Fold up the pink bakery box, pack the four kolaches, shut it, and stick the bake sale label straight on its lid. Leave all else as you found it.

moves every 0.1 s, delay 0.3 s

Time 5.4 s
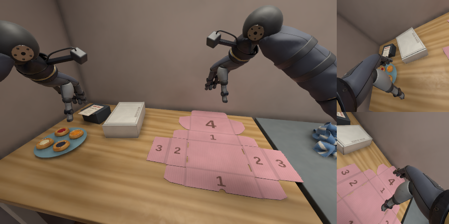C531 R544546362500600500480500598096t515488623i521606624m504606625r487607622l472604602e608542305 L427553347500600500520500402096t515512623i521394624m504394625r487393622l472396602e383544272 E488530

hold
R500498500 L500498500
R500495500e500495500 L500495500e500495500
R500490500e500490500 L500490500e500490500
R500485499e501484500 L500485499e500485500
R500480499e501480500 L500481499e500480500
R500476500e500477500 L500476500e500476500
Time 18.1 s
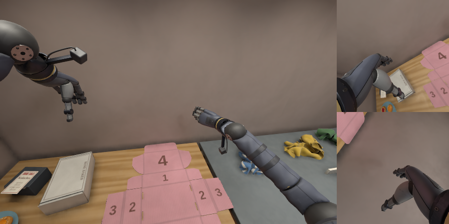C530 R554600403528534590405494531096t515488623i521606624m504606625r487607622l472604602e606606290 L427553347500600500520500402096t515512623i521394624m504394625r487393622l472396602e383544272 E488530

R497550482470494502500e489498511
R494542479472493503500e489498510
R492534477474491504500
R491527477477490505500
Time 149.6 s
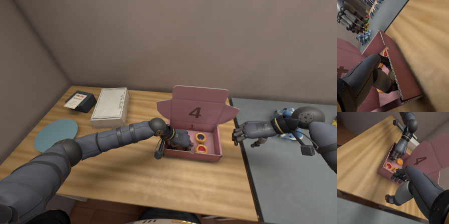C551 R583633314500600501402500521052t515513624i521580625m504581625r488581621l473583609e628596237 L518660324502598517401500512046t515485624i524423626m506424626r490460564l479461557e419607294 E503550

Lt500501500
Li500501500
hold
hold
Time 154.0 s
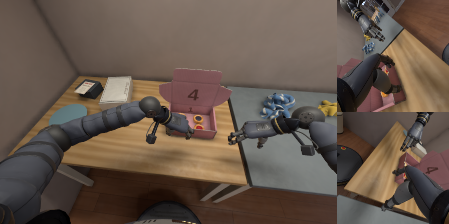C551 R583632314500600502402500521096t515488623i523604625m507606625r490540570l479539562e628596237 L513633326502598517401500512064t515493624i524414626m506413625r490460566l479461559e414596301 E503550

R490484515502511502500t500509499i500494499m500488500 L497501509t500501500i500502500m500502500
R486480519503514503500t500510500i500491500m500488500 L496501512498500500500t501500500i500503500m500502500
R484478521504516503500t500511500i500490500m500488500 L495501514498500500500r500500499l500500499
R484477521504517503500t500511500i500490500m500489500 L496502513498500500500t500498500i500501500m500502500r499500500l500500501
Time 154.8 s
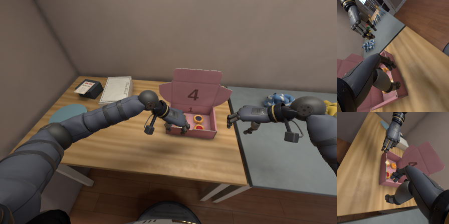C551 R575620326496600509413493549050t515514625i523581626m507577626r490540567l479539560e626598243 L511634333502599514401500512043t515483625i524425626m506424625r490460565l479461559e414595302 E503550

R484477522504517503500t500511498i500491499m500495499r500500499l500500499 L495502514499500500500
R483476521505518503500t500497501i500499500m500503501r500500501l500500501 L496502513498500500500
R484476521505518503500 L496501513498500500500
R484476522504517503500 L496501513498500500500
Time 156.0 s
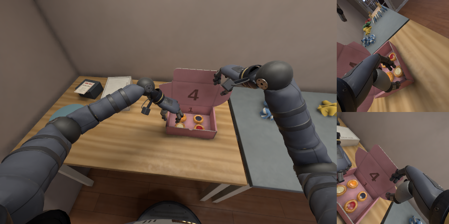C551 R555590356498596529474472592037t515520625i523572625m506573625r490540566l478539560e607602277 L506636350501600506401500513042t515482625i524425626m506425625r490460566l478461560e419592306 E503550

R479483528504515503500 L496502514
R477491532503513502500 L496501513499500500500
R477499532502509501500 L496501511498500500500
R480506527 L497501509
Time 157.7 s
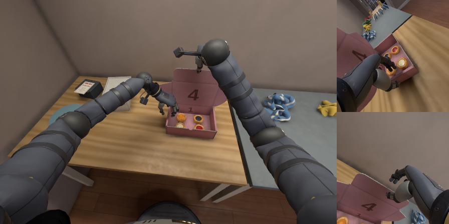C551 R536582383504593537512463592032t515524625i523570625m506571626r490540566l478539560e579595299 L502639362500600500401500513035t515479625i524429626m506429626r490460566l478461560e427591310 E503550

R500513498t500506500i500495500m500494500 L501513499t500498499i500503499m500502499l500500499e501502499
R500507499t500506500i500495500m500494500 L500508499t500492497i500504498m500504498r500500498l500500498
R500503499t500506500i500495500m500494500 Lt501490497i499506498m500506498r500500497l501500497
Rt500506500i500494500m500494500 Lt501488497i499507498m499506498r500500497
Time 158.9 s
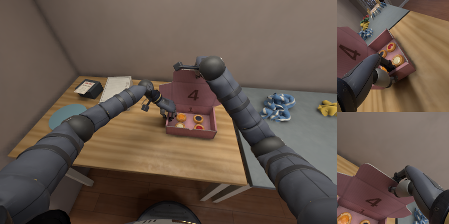C551 R536593381504593537512462592000t515541625i524554625m506554625r490540565l479539559e581602294 L502649361500600499401500514005t515464624i524444625m506444625r490460560l479460554e429594308 E503550

Rr500500497l500500498 Li499502499r499498500l500500501
R500499500r500500497l501501498 Lt500497499r500499502
Ri494483492l501501498 Lm500501499l501501502
R500498500r500501497l500501498 Lr500500502
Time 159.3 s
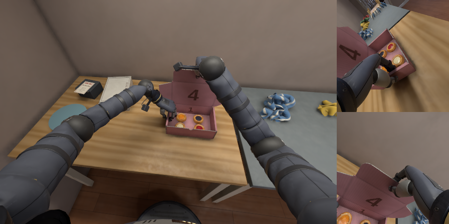C551 R536593381504593537512463592000t514542624i519554625m507554625r490540562l479540556e581602294 L502649361500600499401500514006t515465624i524444625m507444625r490459557l478459552e429593308 E503550

R500498500 Lt501494498m500502499
Lt501492498i500504499m499503499r500500499l500499499
Rm497482489r499501499l500501498 Lt501490497m499504498r500499498
Lt501490497i499505498m500505498r500499497l500499498
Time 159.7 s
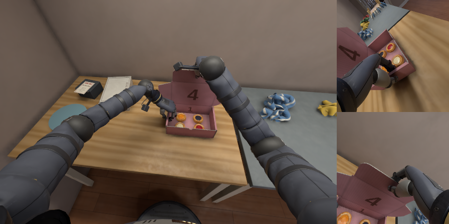C551 R536593381505593537512463592000t517541624i528553625m508554625r490540558l479541553e581602294 L502649361500600499401500514006t515465624i523444625m507444625r490458559l479460554e429594308 E503550

R499501495504500499500 Ll500499498
R498503485512500498500r500502499 Lt501491497r500499498
R498504481516500498500 Lm499503499
R499504485514500498500i491483491
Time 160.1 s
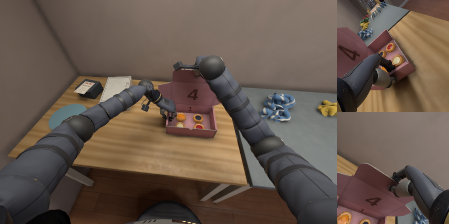C551 R536593381505593537512463592000t517541624i528553625m506554625r490541557l478542551e581601294 L502649361500600499401500514005t515464624i524444625m506444625r490458558l478459553e429593308 E503550

R499504491511500499500
R499505494510500499500 Lt501490497i499506498m500505498
R499507494512500498500
R499510492516500498500e510513478
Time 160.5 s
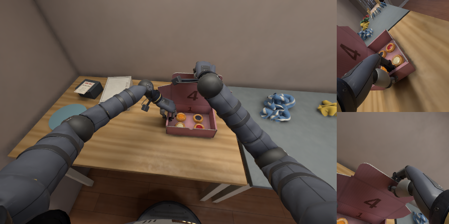C551 R535593376507584554511446583000t517542624i528553625m506554625r490543556l478542551e584608287 L502649362500600499401500514005t516464624i523444625m506444625r490457556l478458551e429594309 E503550

R499513490518500498500
R499515491518500497500i493481490
R500518493518500497500
R500521495518500497500 Lt501491497i499505498m500504498
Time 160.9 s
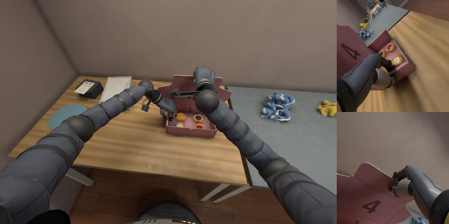C551 R535594373509572569510431571000t516542624i526554625m506554626r490543556l478542551e587613280 L502649362500600499401500514005t516464624i523444625m506444625r490457556l478458551e429594309 E503550

R500524496518501497500t504533481i495479490m499479488
R501526498517501497500e500510482
R501526500517500498500t505533480i496480491m499479488e500506488
R501524502517500498500e498503494
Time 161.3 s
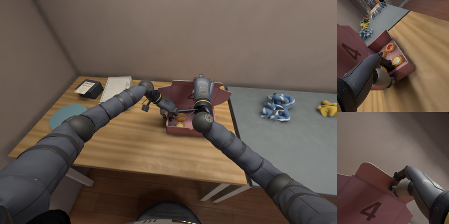C551 R535597370511553584507415552000t516544623i524556625m506556626r490543556l478542551e590620269 L502649362500600499401500514005t515464624i523444625m506444625r490457556l478458551e429594309 E503550

R501523502516500498500
R502522503516500498500
R501517504512500498500t505535479m499481489 Lt501490497i499506498m499505498
R501511503
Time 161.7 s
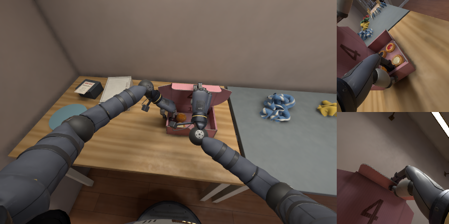C551 R534603368513524596504403523000t515544623i521556625m506556626r490543556l478542551e589623264 L502650362500600499401500514005t515464624i523444625m507444625r490457556l478458551e429594309 E503550

hold
hold
R500500501500500500500
hold
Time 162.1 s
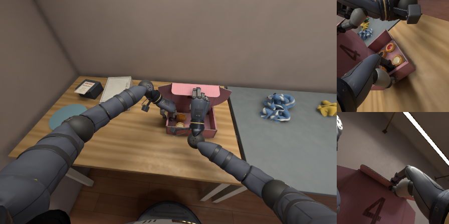C551 R534607368513505599500400505000t515543624i521555625m506555625r490543556l478542551e587623265 L502650362500600499401500514005t515464624i523444625m506444625r490457556l478458551e429594309 E503550

hold
Ri499482492m499482491
R500500500500500500500
hold
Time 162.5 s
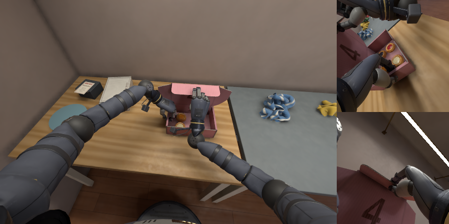C551 R534607368512504599500400504000t515543624i521555625m506555625r490543556l478542551e588622265 L502650362500600499401500514005t515464624i523444625m506444625r490457556l478458551e429594309 E503550

hold
hold
hold
R501505503498501501500t502519491i500490496m501491496 Lt500495499i500503499m500503499
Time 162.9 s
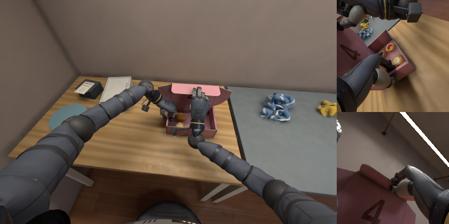C551 R534606368512503599500400503000t515544623i520555625m504555625r490543556l478542551e588622265 L502650361500600499401500514005t516464624i523444625m506444625r490457556l478458551e429594308 E503550

R502509505497501501500t501500500i500499500m500499500 Lt500501500i500501500m500501500
R502511505497501501500t500499500i500501500m500501500 Lt500501500i500498500m500498500
Rt500498500i499502500m499502500 Lt500503500i500497500m500497500
Rt500497499i499502499m499502499 Lt500503500i500496500m500496500
Rt500490500i500506499m500506499r500499502l500499501 Lt500508500i500491500m500491500r500501502l500501501
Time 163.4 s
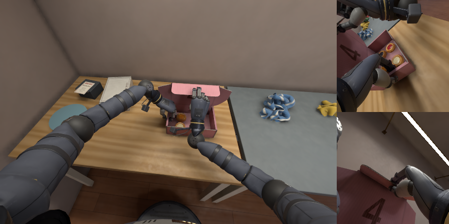C551 R534607368512504599501400504000t515542624i521556625m504556626r490543556l478542551e588622265 L502650362500600499401500514006t515465624i524443625m506444625r490457556l478458551e429594309 E503550

R502502501499501500500t500482501i501515499m501515499r500497504l501498505 L500500501t500514500i500485500m500484500r500500504l500500503
Rt500480501i503520499m501519498r500499505l500499504 Lr500501504l500501504
Ri503517498m502516497r500499503l501498504
Ri503511498m503510498r500500502l500499504 Lr500503504l501503504
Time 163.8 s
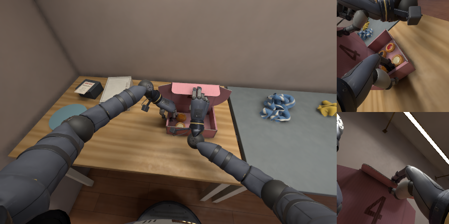C551 R534608369513506599501400506014t515536623i520565626m503565626r490542557l478541551e587623265 L502650362500600499401500514020t515471624i524436625m506436625r490457557l478459552e429594308 E503550

Ri503505499m503503499r500500502l501499504 Li500499500r500502504l501502503
Ri502501500m503499500r500500502 Lr500501504l501501503
Ri501497501m502497500r500500502
Ri500495501m501495501r500500502l500500501 Lr500500502l500500501
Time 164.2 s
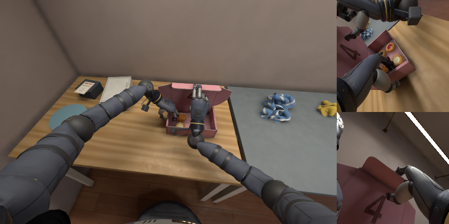C551 R535609369513506599501400506051t515519624i524586624m506585624r490541561l478539557e587623265 L502650362500600499401500514041t515481624i524425625m506425625r490459562l478461557e429594308 E503550

Ri500494501m500494501r500500502 Ll500500501
Ri499494501m499494501
Ri499495501m499494501r500499501
Ri499495501m499494500r500499501
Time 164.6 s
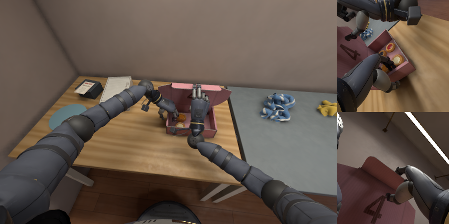C551 R535609369513506599501400506051t515518624i525585624m509584624r490541564l479539559e587623265 L502650362500600499401500514041t515481624i524425625m506425625r490460565l479461559e429594308 E503550

Ri499496500m499494500
Ri499496500m498494499
hold
Ri499497500
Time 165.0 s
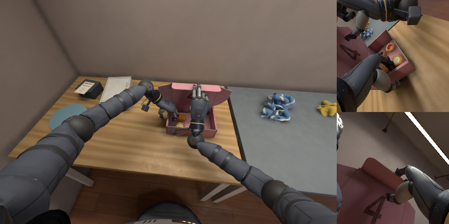C551 R535608369513506599501400506046t515518624i525580626m508580626r490540565l479539560e587623265 L502650362500600499401500514041t515481624i524425625m506425625r490460566l479461560e429594308 E503550

R501500501499500500500 L500497500
R501497501497500500500m500496500 L500491500
R501492500494500501500 L499481501
R501488499492500501500 L498472501500498500500
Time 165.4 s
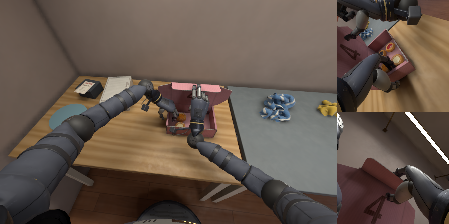C551 R534608369513506599501400506044t515519624i524577626m506577625r490540566l479539560e587623265 L502650362500600499401500514041t515481624i524425625m506425625r490460566l479461560e429594308 E503550

R499484492491500501500i500501500 L496470502498494498500
R498482480491500501500i500501500 L493474504496489496500
R501485474491499503500i500499500m500500499 L491480505495485495500
R509490476490499506500 L489485505494483495500
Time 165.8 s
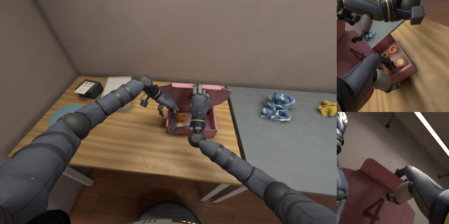C551 R535605368513516598502401515042t515519624i523576626m506575625r490540566l479539560e588623263 L501640362500600499401500511041t515481624i524425625m506425625r490460566l479461560e427591309 E503550

R517495483490498508500m500501500 L490488505494483495500
R521499491489498509500 L491489505495483494500
R523501498489498510500 L491490506495483494500
R523501501489498510500e521489496 L490491505494483495500e484499493
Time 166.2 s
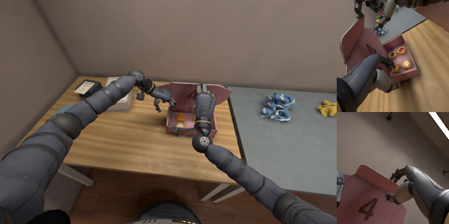C551 R536600359511529595506404528041t515519624i523575626m506574625r490540566l479539560e592624257 L498633364507599493401507492041t515481624i524425625m506425625r490460566l479461560e420590308 E503550

R523501502489497509500 L490491505494484495500e484498493
R523502502488497509500 L491491505495484495500
R523503502488498510500 L491491505495483495500
R523502503488498510500 L491491505495483494500
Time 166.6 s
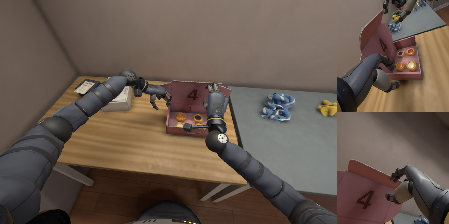C551 R546601357501547589520413545041t515519624i523575626m506575625r490540566l479539560e600621252 L494628366519597487408513463041t515481624i524425625m506425625r490460566l479461560e414591305 E503550

R523502503488497509500 L490492505495483494500
R523502503488497509500 L490492504494484495500
R524502503489498510500 L491491504494484495500
R524502503489498510500e524474498 L491492505495483495500
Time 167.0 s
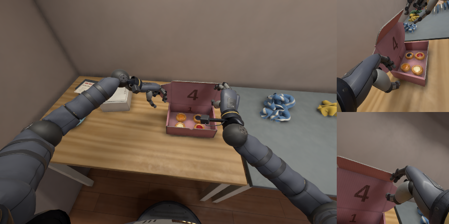C551 R555602358490561579529426561041t515519624i523575626m506575625r490540566l479539560e609615251 L491624368530594486421517441041t515481624i524425625m506425625r490460566l479461560e407590301 E503550

R523503502488498509500 L491492505495483495500
R523503502488497509500 L490491504495483494500
R523503503488497510500 L491491504495483494500
R524503503488498510500 L491492504494484495500
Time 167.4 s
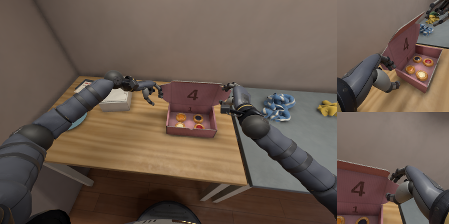C551 R565604359478571567536442573041t515519624i523575626m506575625r490540566l479539560e619605250 L487620370541591487440516422041t515481624i524425625m506425625r490460566l479461560e402590298 E503550

R524503503488498509500 L491492505494484495500
R524504503488497509500 L491492505494483495500e492497495
R523503504488497510500 L492492505495483494500e494497496
R523503504488498510500 L492491506495483494500
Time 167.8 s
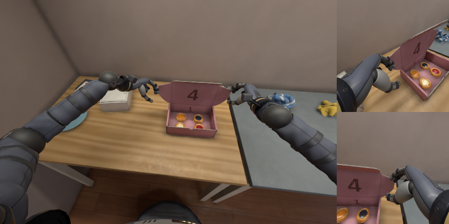C551 R575606359465577553540461583041t515519624i523575626m506575625r490540566l479539560e628593249 L483616372550586491462513408041t515481624i524425625m506425625r490460566l479461560e398590295 E503550

R523504506488498509500 L493491508494483495500
R522505509488497509500 L494492510494483495500
R518503517490498509500 L497492514495484495500
R512502526492498507500 L501493520495486495500
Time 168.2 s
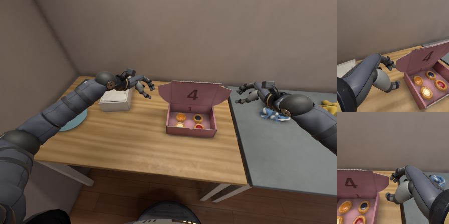C551 R583607360453579540541480589041t515519624i523575626m506575625r490540566l479539560e633583248 L481613375558581498484509402041t515481624i524425625m506425625r490460566l479461560e395590293 E503550

R504502530495499505500 L505495524496490497500
R498501527497499502500 L509498526498495499500
R496501520499500500500 L510500521
R497499512 L507500513
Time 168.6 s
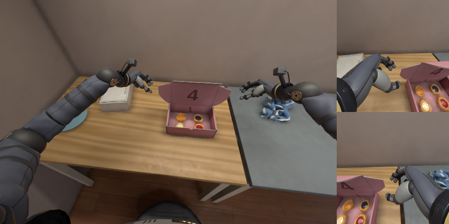C551 R591608369441577525539499592041t515519624i523575626m506575625r490540566l479539560e632581255 L480609383564577506510500401041t515481624i524425625m506425625r490460566l479461560e398591295 E503550

R499500505 L503499505
L501499501
hold
hold
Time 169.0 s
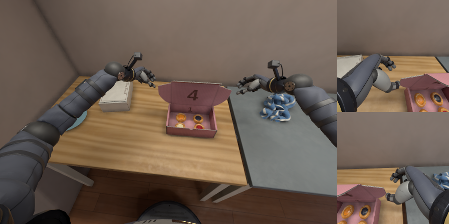C551 R590609376441577524539501592041t515519624i523575626m506575625r490540566l479539560e627585263 L483609390564577507512498401041t515481624i524425625m506425625r490460566l479461560e406590300 E503550

L500500500
hold
hold
R500500499
hold
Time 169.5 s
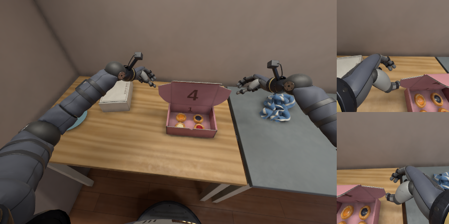C551 R590609376441577524539501592041t515519624i523575626m506575625r490540566l479539560e627585264 L483609390564577507513499401041t515481624i524425625m506425625r490460566l479461560e406590301 E503550

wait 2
R495502500t500505500i500495500m500495500 L504502499t500495500i500505500m500505500
R489504501501499500500 L509504497501499500500
R482508502i500494500m500495500 L515508495i500505500m500505500
R478511503501498500500t500504500i500494500m500495500 L519511494501498500500t500496500i500505500m500505500
R478511504501498500500t500504500i500494500m500495500 L520511493501498499500i500505500m500505500
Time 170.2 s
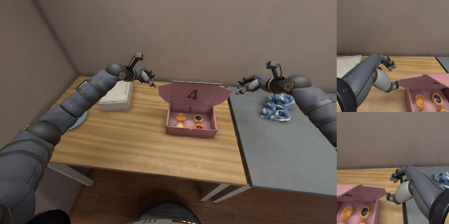C551 R588609376441577524539501592037t515521624i523572626m506573625r490540566l479539560e627585264 L484610390564577507513499401036t515479624i524428625m506427625r490460566l479461560e406590301 E503550

R481509504t500504500i500494500m500495500 L517509494502499499500t500497500i500505500m500505500
R487506502501499500500t500504500i500494500m500495500 L511506496t500496500i500505500m500505500
R491504501t500504500i500494500m500495500e499501502 L507504497i500505500m500505500
Rt500505500i500494500m500495500 L503501499500499500500t500496500i500505500m500505500e500498502
